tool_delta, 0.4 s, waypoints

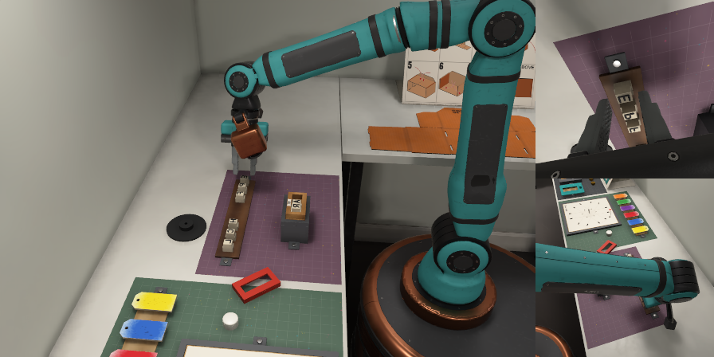R -67 686 993, -4 95 -30, 99 1 -11, 32. Camera 735, -1 58 81, 100 1 0

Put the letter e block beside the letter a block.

R504500514500501501500
